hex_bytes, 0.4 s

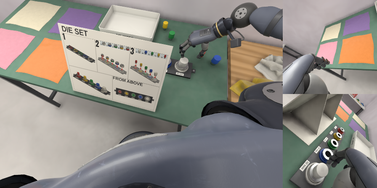R 236 473 416, 0 100 0, -98 0 17, 58, tips 15 10 124, 24 83 125, 6 83 125, -10 40 66, -22 39 60. L -546 243 172, 0 100 0, 34 0 -94, 96, tips 15 12 123, 21 -106 124, 4 -106 125, -13 -107 122, -28 -104 102. Base. Head -20 66. Camera 575, 0 91 41, 100 0 0

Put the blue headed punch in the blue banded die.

6EC5047E77FC7F68AC640800800800800800800800800800800800800800800800800800800800800800000800800800800800800800800800800800800800800800800800800800800
